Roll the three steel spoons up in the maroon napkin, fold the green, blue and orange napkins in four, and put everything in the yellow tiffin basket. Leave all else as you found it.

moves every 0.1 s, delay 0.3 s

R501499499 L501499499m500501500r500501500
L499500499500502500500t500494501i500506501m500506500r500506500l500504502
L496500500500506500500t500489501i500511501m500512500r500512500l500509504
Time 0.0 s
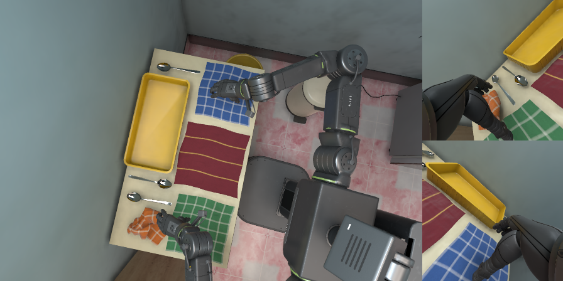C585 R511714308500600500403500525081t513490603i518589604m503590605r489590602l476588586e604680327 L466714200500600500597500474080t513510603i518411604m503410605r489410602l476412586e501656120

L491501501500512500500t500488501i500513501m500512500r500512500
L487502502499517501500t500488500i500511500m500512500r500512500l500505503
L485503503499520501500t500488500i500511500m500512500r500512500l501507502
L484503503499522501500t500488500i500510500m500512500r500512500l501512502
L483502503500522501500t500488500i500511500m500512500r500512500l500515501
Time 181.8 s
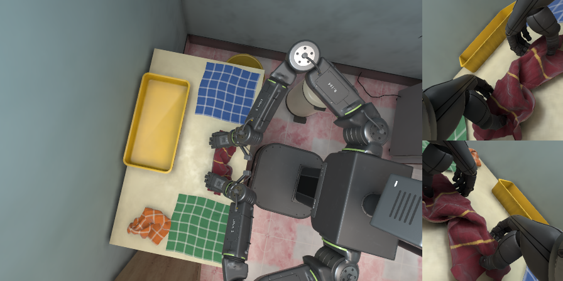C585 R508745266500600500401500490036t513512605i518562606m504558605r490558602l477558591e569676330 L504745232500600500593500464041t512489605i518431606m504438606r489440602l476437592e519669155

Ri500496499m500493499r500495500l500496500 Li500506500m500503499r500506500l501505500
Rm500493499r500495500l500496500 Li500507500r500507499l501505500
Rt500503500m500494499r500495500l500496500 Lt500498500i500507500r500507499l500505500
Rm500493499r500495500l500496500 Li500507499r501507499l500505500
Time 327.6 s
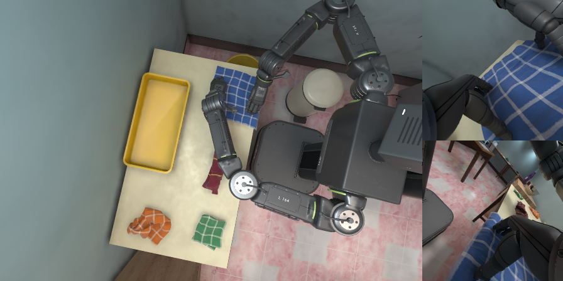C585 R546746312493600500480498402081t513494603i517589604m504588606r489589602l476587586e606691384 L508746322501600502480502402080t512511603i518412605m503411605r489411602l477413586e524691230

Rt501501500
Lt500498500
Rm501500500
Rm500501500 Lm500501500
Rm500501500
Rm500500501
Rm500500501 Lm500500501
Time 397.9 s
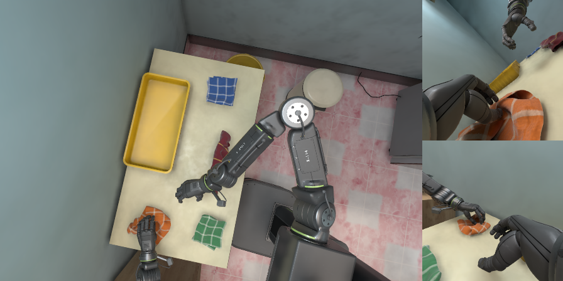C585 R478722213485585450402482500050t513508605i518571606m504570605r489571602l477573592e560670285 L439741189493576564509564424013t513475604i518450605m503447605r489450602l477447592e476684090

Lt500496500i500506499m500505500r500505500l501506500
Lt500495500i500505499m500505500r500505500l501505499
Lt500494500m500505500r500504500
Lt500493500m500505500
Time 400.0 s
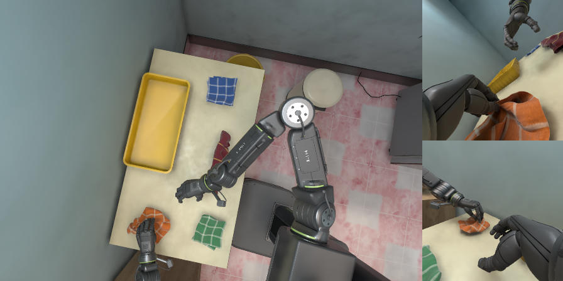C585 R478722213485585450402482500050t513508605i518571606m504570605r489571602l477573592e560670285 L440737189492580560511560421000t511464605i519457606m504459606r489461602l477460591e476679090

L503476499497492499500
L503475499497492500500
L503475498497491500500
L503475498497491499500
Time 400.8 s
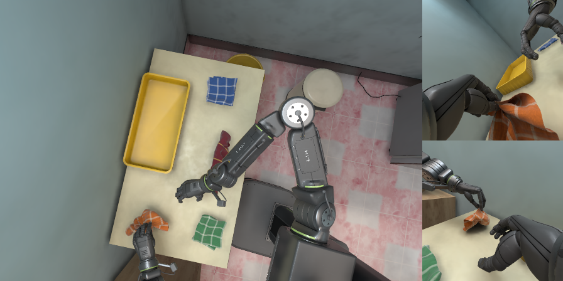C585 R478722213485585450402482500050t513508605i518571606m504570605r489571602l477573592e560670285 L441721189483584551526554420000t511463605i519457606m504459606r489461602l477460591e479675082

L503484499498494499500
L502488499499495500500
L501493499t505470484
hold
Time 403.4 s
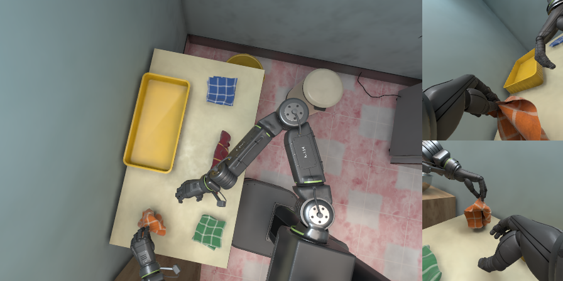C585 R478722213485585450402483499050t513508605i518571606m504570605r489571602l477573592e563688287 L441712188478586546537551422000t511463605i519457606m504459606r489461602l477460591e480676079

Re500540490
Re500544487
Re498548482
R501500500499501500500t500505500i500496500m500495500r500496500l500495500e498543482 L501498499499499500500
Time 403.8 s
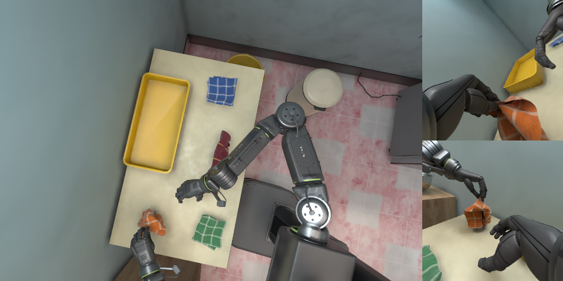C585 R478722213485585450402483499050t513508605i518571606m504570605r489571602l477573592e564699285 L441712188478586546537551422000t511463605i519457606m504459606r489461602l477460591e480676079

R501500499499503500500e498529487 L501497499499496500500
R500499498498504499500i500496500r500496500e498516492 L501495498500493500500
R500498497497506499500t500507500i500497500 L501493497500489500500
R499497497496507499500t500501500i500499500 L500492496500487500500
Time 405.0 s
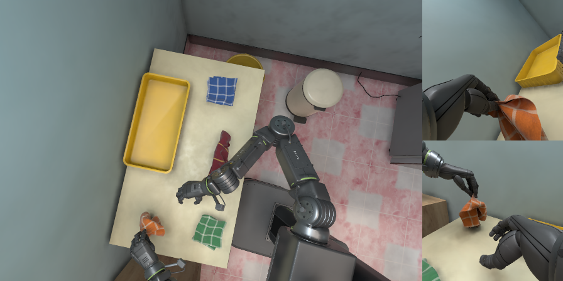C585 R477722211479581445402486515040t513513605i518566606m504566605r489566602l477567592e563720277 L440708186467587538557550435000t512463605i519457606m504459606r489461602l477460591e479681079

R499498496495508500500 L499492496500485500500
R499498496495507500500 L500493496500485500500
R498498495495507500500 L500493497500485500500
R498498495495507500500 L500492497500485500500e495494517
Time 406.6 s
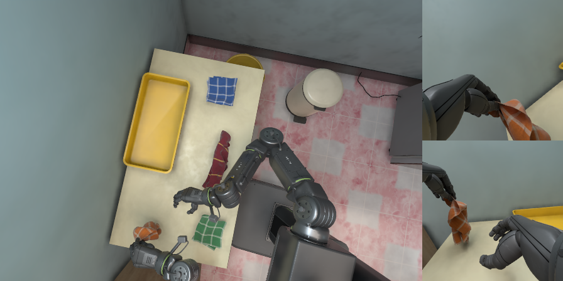C585 R472720205458567439414493551040t513513605i518566606m504566605r489566602l477567592e556731268 L439700182451587509585550484000t512463605i519457606m504459605r489461602l477460591e479655100

R492498493496508502500 L500494496499485500500e520471533
R492498493496508502500 L500494497500485500500e520476533
R492498493496508502500 L500494496500484501500e519479532
R492498493495508503500 L500494497500484501500e519483532
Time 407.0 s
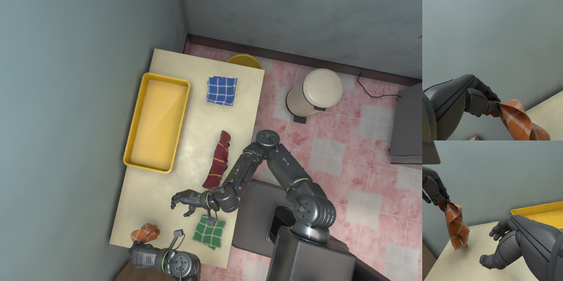C585 R470719204453563439418494557040t513513605i518566606m504566605r489566602l477567592e553733265 L438698181450587502587550497000t512463605i519456606m504459605r489461602l477460591e485641110

R492498492495508503500 L501494497500485500500e519486531
R491498493495508503500 L500495497500485500500e518488530
R491498493496507503500 L500495496500485500500e518490529
R491498493496507503500 L500495496500485500500e517493529
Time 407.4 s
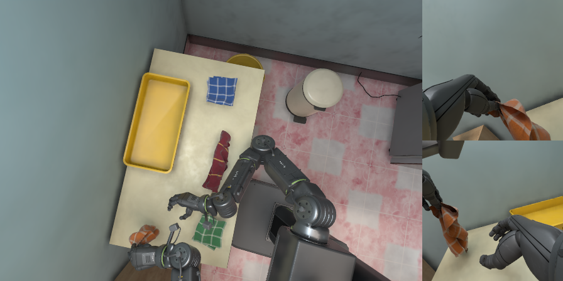C585 R466718202445558440424496565040t513513605i518566606m504566605r489566602l477567592e550736260 L438697179450586492585550514000t512462605i519456606m504460605r489461602l477460591e492633120

R491498492496507503500 L500495497500485500500e517495528
R491497490495507504500e494520466 L500495497500485500500e516497528
R491496490495507504500e500533442 L500495497500485500500e516499528
R500500500500500500500 L500501499500502500500e497502497
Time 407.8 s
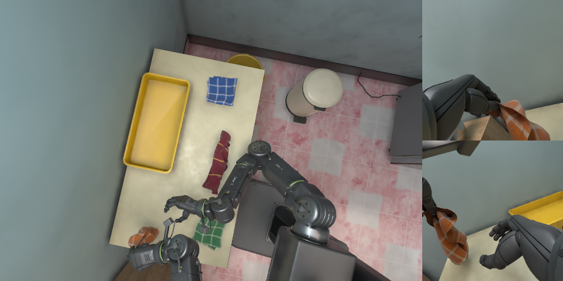C585 R463718200438553442430497572040t513513605i518566606m504566605r489566602l477567592e547739255 L437695178453587484582550528000t512462605i519456606m504460605r489461602l477460591e498630130

L501502500
hold
hold
hold
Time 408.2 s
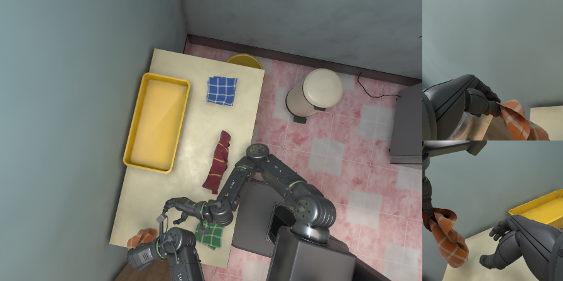C585 R462717199436552443432497574040t513513605i518566606m504566605r489566602l477567592e546740252 L437694177455587477577550539000t513462605i519456606m504460605r489461602l477460591e502629137

hold
hold
hold
hold
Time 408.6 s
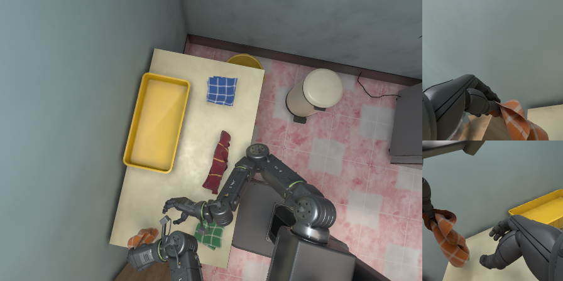C585 R461717199436552443432497574040t513513605i518566606m504566605r489566602l477567592e546740252 L437695177454587481580550534000t512462605i519456606m504460605r489461602l477460591e500629133

hold
hold
hold
hold
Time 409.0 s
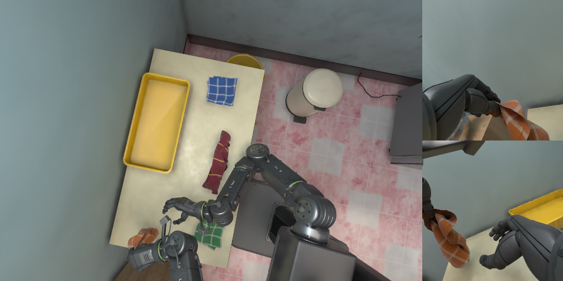C585 R461717199436552443432497574040t513513605i518566606m504566605r489566602l477567592e546740252 L437695177454587481580550534000t512462605i519456606m504460605r489461602l477460591e500629133

hold
hold
hold
hold
hold
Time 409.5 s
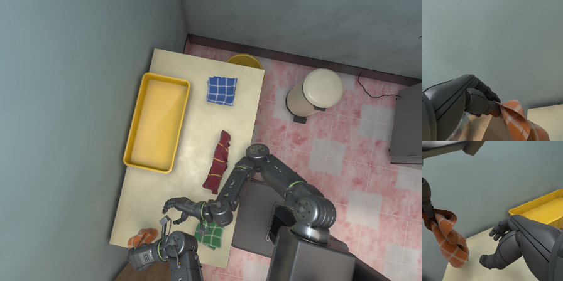C585 R461717199436552443432497574040t513513605i518566606m504566605r489566602l477567592e546740252 L437695177454587481580550534000t512462605i519456606m504460605r489461602l477460591e500629133

L501499500
R500496500e500496500 L501496500e499497501
R500489500e500489500 L501489500e499490501
R501480499e500481500 L501480499e499482501
R502472499e498475499 L501472499e500475500
R502467498e496471499 L501467499e500472499
R501466499e496470499 L501466499e500472499
R500469499e497471499 L501469499e499472499
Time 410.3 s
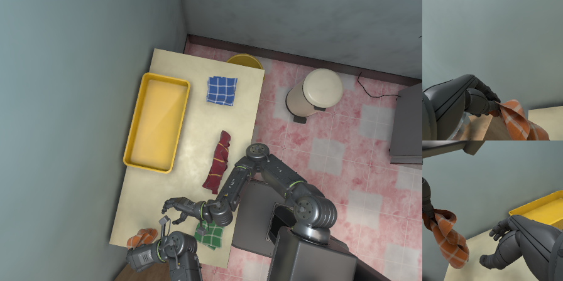C585 R461715199436552443432497574040t513513605i518566606m504566605r489566602l477567592e546737252 L437692178454587481580550534000t512462605i519456606m504460605r489461602l477460591e500626133

R500471499e499472500 L501471499e499473500
R501472499e500472500 L501472499e499474501
R501473499e500473500 L501473499e499474501
R501472499e500473500 L501472499e499474501
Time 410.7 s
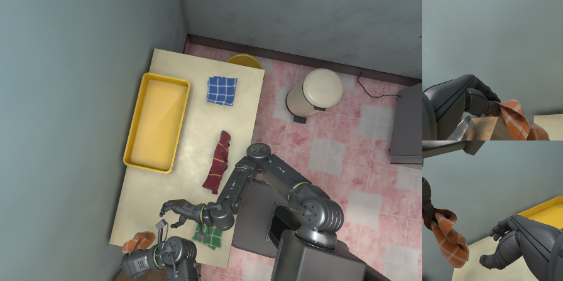C585 R461704199436552443432497574040t513513605i518566606m504566605r489566602l477567592e545728252 L437682178454587481580550534000t512462605i519456606m504460605r489461602l477460591e501617133

R501473499e500473500 L501473499e499474501
R501473499e500473500 L501473499e499474501
R501474499e500473500 L501474499e498475501
R501477499e503474500 L501477499e498476502
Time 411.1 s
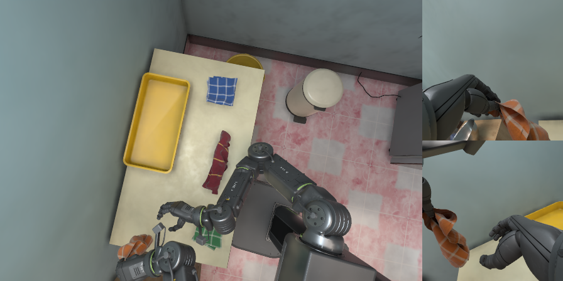C585 R461695199436552443432497574040t513513605i518566606m504566605r489566602l477567592e545719252 L437673178454587481580550534000t512462605i519456606m504460605r489461602l477460591e501608133

R501483499e504479500 L501483499e497481503
hold
hold
hold
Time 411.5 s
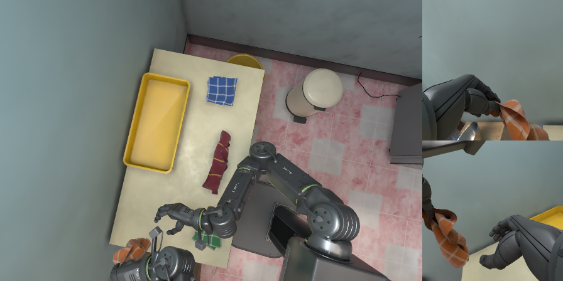C585 R461687199436552443432497574040t513513605i518566606m504566605r489566602l477567592e546711252 L437664178454587481580550534000t512462605i519456606m504460605r489461602l477460591e500599133

hold
hold
hold
R501500500 L502498499500503500500
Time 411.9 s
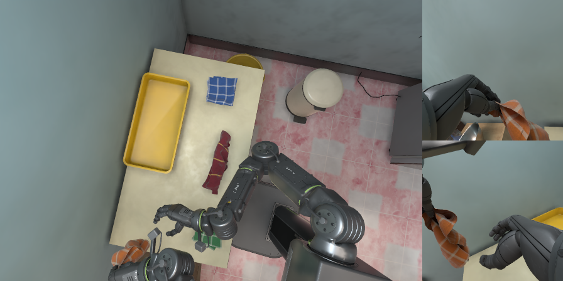C585 R461685199436552443432497574040t513513605i518566606m504566605r489566602l477567592e547707252 L437662178454587481580550534000t512462605i519456606m504460605r489461602l477460591e500596133

R501502502499499501500 L502498499500507500500e497499489
R501505504499498501500 L503497498500511500500
R502506505498497501500 L504496498500515500500
R502507505498496501500 L505495498500517500500e496495474
R502507506498496502500 L505495499500518500500
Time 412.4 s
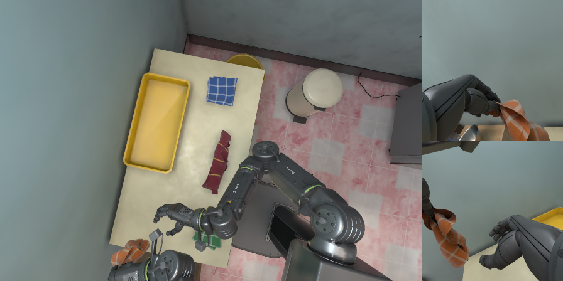C585 R461685199436551443432497573040t513513605i518566606m504566605r489566602l477567592e547708253 L438662178453587483581550530000t512462605i519456606m504460605r489461602l477460591e500596132

R502507506498496502500 L504495498500518500500
R502507506498496502500 L504496499500519500500e493501468
R502507506498496501500 L504496499500519500500e490505464
R502507506498496501500 L504496499501519500500
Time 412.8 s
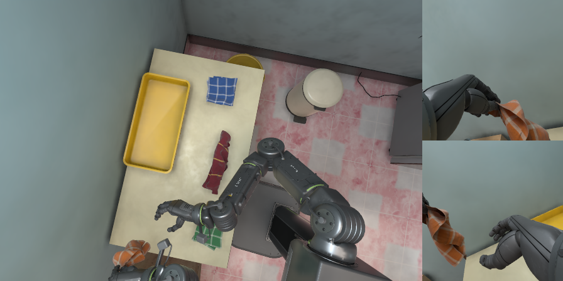C585 R462688201438549439429498570040t513513605i518566606m504566605r489566602l477567592e551708255 L439661178451587491585550515000t512462605i519456606m504459605r489461602l477460591e499594124

R502507506498497501500 L504495498501518500500
R502508506498497501500 L504495498501518500500e492507466
R502508506498496501500 L505495499500518500500e489512464
R501508506498496501500 L504496499500518500500e486518461
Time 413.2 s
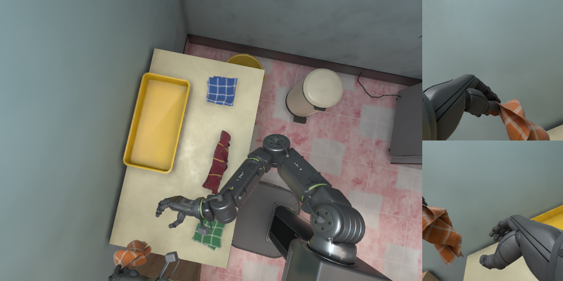C585 R462690203440547435426498568040t513513605i518566606m504566605r489566602l477567592e556707259 L439660178450587500587550498000t512462605i519456606m504459606r489461602l477460591e497595114

R501508505498496501500 L503496499500519500500e487522461
R501508505498496502500 L503496499500519500500e488524462
R501508505498496502500 L503496498501519500500e490524463
R501508505498496501500 L504496498501518500500e494521468
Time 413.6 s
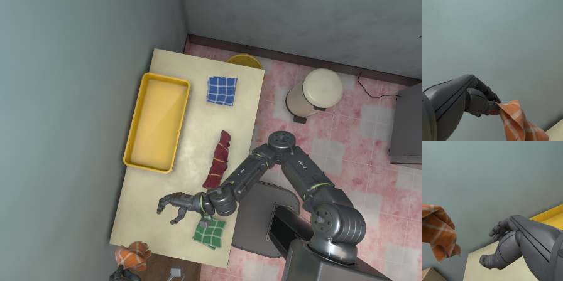C585 R463693205442544431423499564040t513513605i518566606m504566605r489566602l477567592e560706261 L441658178452587512584550479000t511462605i519457606m504458606r489461602l477460591e494598102

R501508505498495501500 L504496499501518501500e498516472
R501509505498495501500 L504497500500518501500i497519491e500512476
R501509504498495501500 L504497500500519500500e502509479
R501509504498495501500 L504497500500519500500e503507480
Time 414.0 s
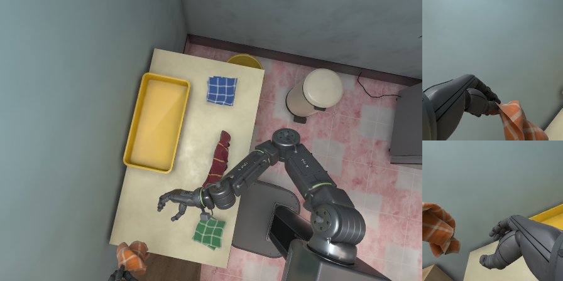C585 R463696207445542428420500560040t513513605i518566606m504566605r489566602l477567592e564705264 L442657178455587522578550462000t511462604i519457606m504458606r489461602l477460591e491605090

R501510503498495501500 L504497499501519500500
R500509503499495501500 L504496499501518500500
R500509503499495501500 L504496500501518500500
R500509503499495501500 L504496500500518500500
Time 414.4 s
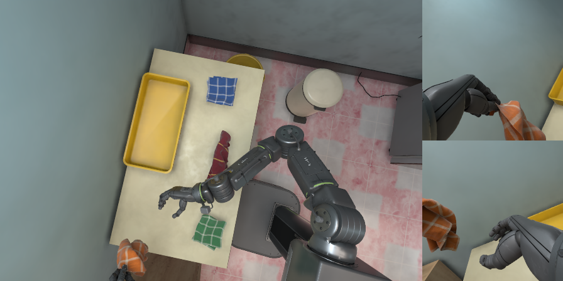C585 R463699208449539424417500556040t513513605i518566606m504566605r489566602l477567592e566703266 L443657179461587530568550446000t510462604i518458605m504457607r489461602l477460591e492608083

R500509503498495501500 L504497500500518500500
R500510503498495501500 L504498500500518500500
R500509503498495501500 L504498501500518500500
R500509503499495501500 L504497501500518500500
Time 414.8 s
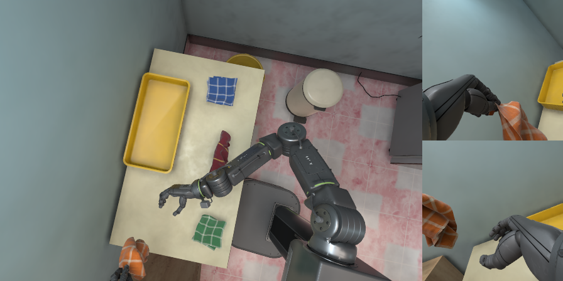C585 R462702209453538420414500551040t513513605i518566606m504566605r489566602l477567592e568701268 L444656179468587538556550434000t509462604i518459605m504457607r489461602l477460591e493609078

R500508502499495501500 L503497500500517500500
R500507502499496501500 L503497500500515500500
R500506502499497500500 L503498500500512500500
R500504501499498500500 L503498500500509500500
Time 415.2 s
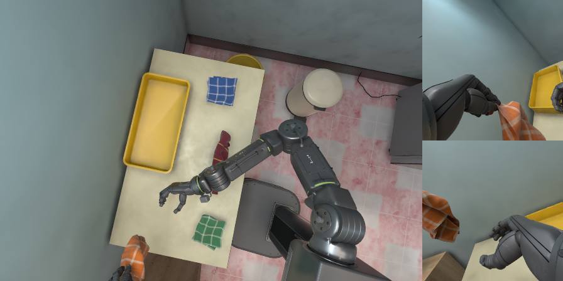C585 R462705210457535417411500546040t513513605i518566606m504566605r489566602l477567592e568699270 L445655180476587544541550424000t509462604i518459605m504456607r489461602l477460591e495607078

hold
hold
hold
R501500500
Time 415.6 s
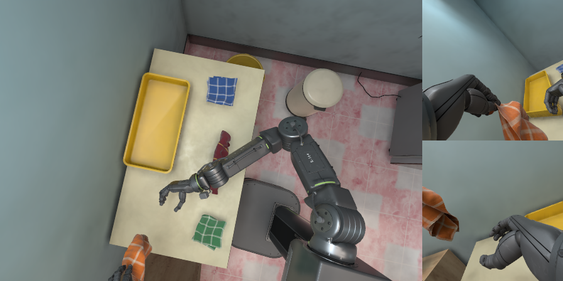C585 R462707211460534415410500543040t513513605i518566606m504566605r489566602l477567592e567696272 L446655180482587547531550419000t509462604i518459605m504456607r489461602l477460591e497602082

hold
hold
R501500499i500499500l500499500
R499500497498498501500t500502500i500497500m500498500r500495500l500495500
R496501494495496503500t500508499i500495499
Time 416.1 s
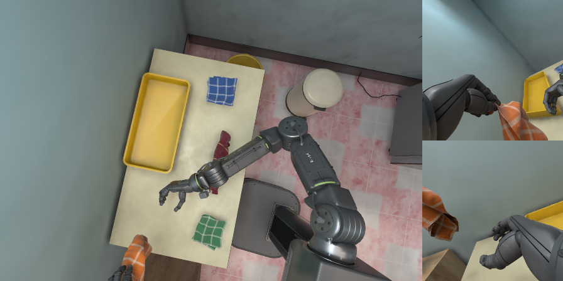C585 R462707211460534415409500543040t513513605i518566606m504566605r489566602l477567592e567696272 L446655180483587547530550419000t509462604i518459605m504456607r489461602l477460591e497602082

R493502492491494504500t500502500i500497500m500498500r500499500l500498500
R490504490489492505500t500503500i500497500r500499500l500499500
R488504489487492505500t501513497i500492499m500495499
R487504489486492505500t500502500i500498500m500499500
R487504489486492505500t500497500i500501500m500499500
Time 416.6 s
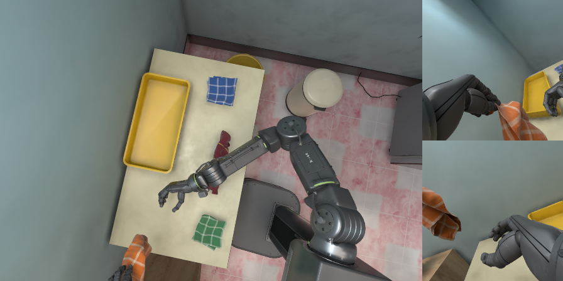C585 R461708210462531413408500540033t513518604i518562605m504564605r489562602l477563592e565695273 L446655180483587547530550419000t509462604i518459605m504456607r489461602l477460591e497602082

R487504489486491504500t499493501
R487503489486491504500i500502500
R488502488486491503500
R488501487486491503500
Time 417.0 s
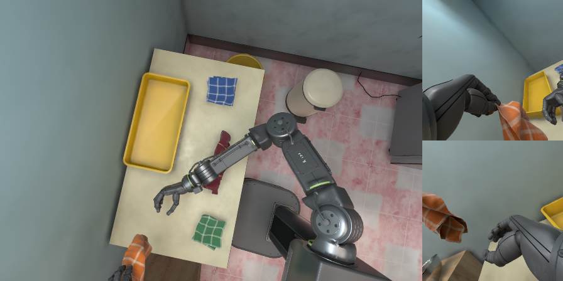C585 R457709205470513406405500530026t513522604i518559605m504561605r489562602l477563592e556688275 L446655180482587547530550419000t509462604i518459605m504456607r489461602l477460591e497602082

R489500486486490503500
R488499485485490503500
R488497485485490502500
R487495485485491501500
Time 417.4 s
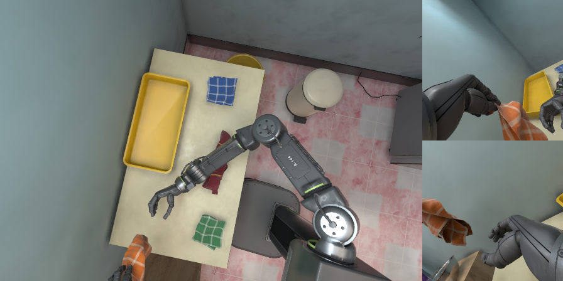C585 R452709202479496402402500521030t512518604i518561605m504561605r489561602l477563592e544684272 L446655180482587547530550419000t509462604i518459605m504456607r489461602l477460591e497602082

R488494485486491501500
R489494486487492501500
R490494488488492501500
R492495490491494500500
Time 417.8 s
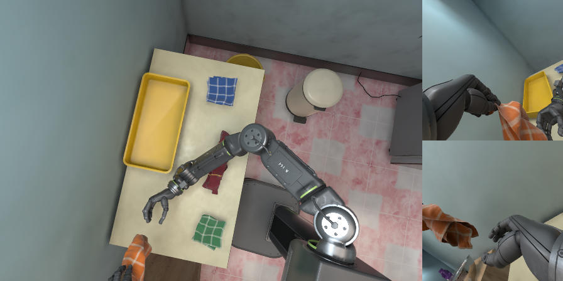C585 R449708197491479403400500509030t512518604i518561605m504561605r489561602l477563592e535685265 L446655180483587547530550419000t509462604i518459605m504456607r489461602l477460591e497602082

R495496493493496500500
R498497495
R500498498498499500500
hold
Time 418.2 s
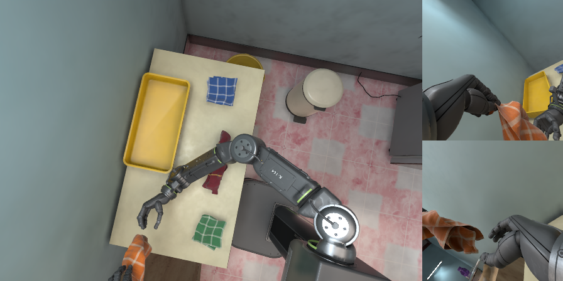C585 R445706193500466406400500500030t512518604i518561605m504561605r489561602l477563592e528687258 L446655180483587547530550419000t509462604i518459605m504456607r489461602l477460591e497602082

hold
hold
hold
hold
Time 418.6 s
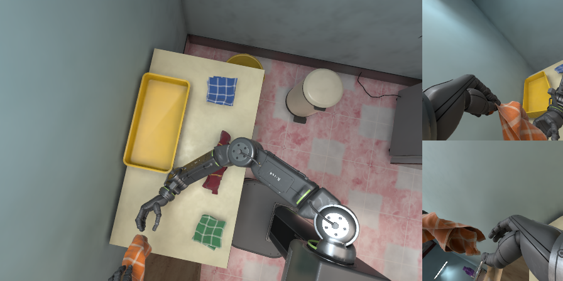C585 R444705192502463407400500498030t512518604i518561605m504561605r489561602l477563592e527687256 L446655180483587547530550419000t509462604i518459605m504456607r489461602l477460591e497602082

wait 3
R501499499
R502499496
R502498493
R503498491
R503497490
R503497489
R503496489
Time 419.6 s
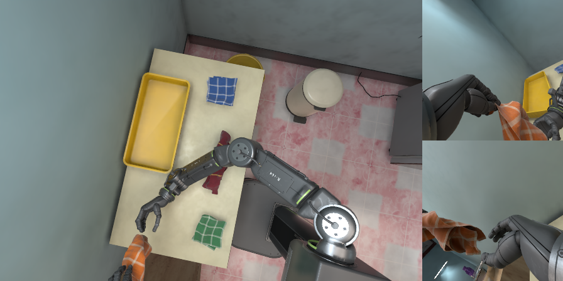C585 R444705191502463407400500498030t512518604i518561605m504561605r489561602l477563592e527687256 L446655180483587547530550419000t509462604i518459605m504456607r489461602l477460591e497602082

R502496489
R502495490
R502495490
R502494490
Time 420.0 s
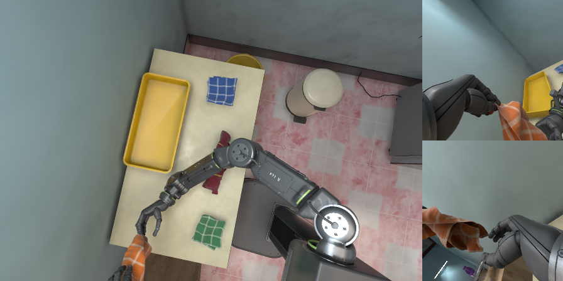C585 R445705188502463407400500498030t512518604i518561605m504561605r489561602l477563592e527688255 L446655180483587547530550419000t509462604i518459605m504456607r489461602l477460591e497602082

R501494490
R501493492
R501493494
R501493496
